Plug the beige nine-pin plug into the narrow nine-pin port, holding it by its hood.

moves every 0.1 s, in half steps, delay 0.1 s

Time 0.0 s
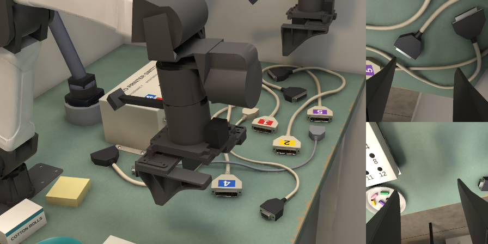C529 R492607388501600503544497590075 L559608516499600498546502589075

hold
R503496508501492494500 L497498496500510498500
R507490523504478485500 L490496489501526494500
R511484537505464477500 L483496480501542492500
R517478550507454469500 L473498470501554492479
R523472559509446462500 L466496463501562492500
R525472559508442458500 L468490462499564490500
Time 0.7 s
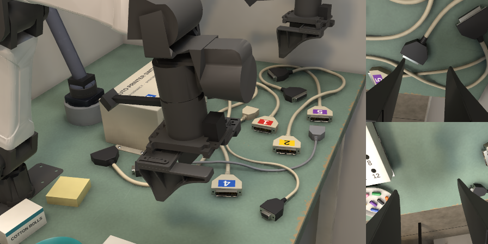C529 R491607392505600506533493594075 L556610513498600499560502580054

R525478557508440460500 L473490466498564488500
R527484557509440462500 L475492467498562488500
R528484554509440462500 L477496469498562488500
R528484552511440462500 L479500467499562490500
R524482553511442462500 L479500467499562490500
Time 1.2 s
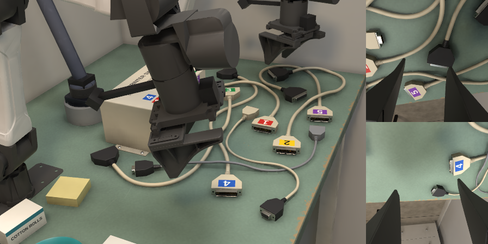C529 R494604402520597516497485599075 L549611505498600499586502552054

R522482553509442462500 L479500469499562490500
R521482558509442462500 L477500469496562488500
R519480562509442462500 L477500469496562488500
R521480564509442462500 L477500465496562488500
R521482564510442460500 L478502463496562488500
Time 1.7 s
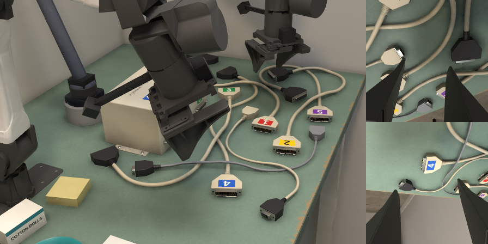C529 R495602410528592527468483593075 L543613500498600500597502523054

R521484562511442462500 L480506460496562488500
R521486560511442462500 L481506464497562490500
R519484560511442462500 L481508466497564490500
R517484562510442460500 L483508466497564490500
R517482562510442460500 L483512466497564490500
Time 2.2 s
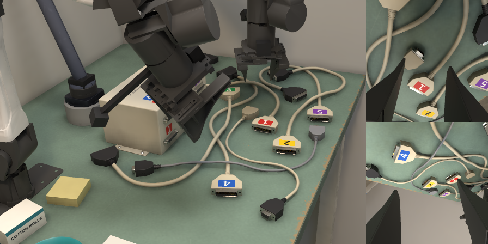C529 R497601419532586540440485579075 L537616493498600500599502489054

R517482560510442460500 L485516466495564491500
R517482560510442460500 L489520467494564489500
R515484560510442460500 L494524471494562489500
R509494561511442466500 L498522476494558489500
R503508562515442476500 L505518479492552489500
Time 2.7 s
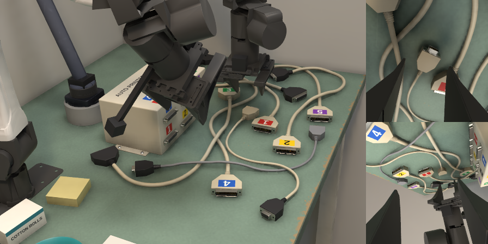C529 R498600428531578554418493556075 L532622489498600502590502456054

R505506560515444476500 L508508483493540491500
R513500559514444474500 L510498484
R515498558514444472500
R513498563514444472500 L508488489493512491500
R510494555512452474500
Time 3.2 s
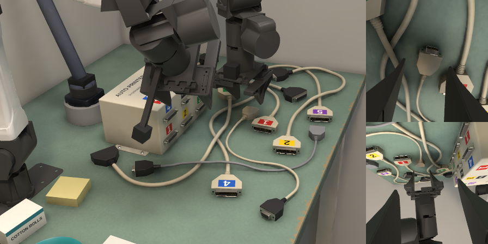C529 R500600437524571566404505529075 L532626487499600501581501441054

R506492544509464480500
L503486495
hold
R502496512
L497500496497508496500
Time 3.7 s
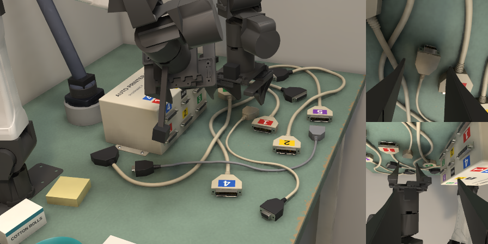C529 R501600442519567572402514513075 L533626487500600500580500440054

L489522496499512504500
L485540496499514508500
L483548496499514508500
L485552494
L487554494
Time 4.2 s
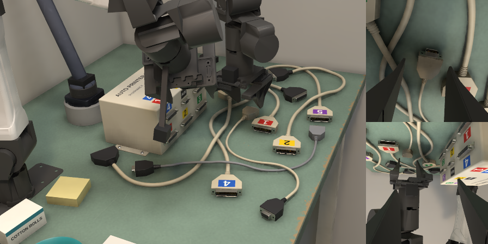C529 R501600442519567572402515513075 L532629488498600501578502437054

L491550491
L490546489
L490538489
hold
hold
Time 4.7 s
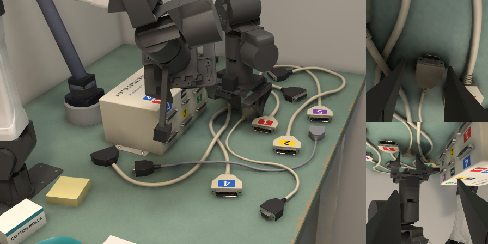C529 R501600442519567572402515513075 L532633487498600500577501436054

hold
hold
L486524500501504506460
L486524500501504506460
L486522500503504506460
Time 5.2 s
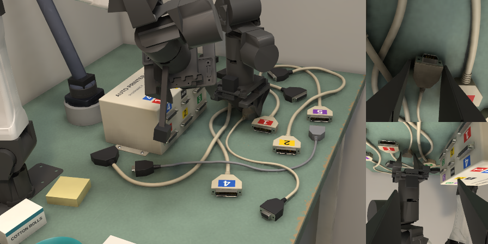C529 R501600442519567572402515513075 L532634486499600499577500436032

L486522500
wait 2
L488482490496502503500
L491446483490498501500
L496418484490500499500
L500396486
L500402488488502498500
hold
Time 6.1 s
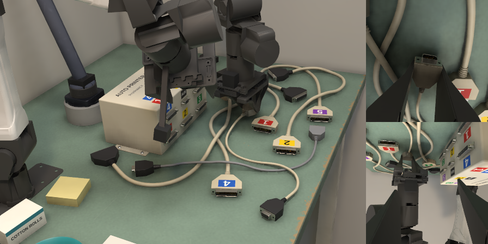C529 R501600442519567572402515513075 L533629485499600498577500436031

L490456501496502503500
hold
hold
hold
L492484487498486500500
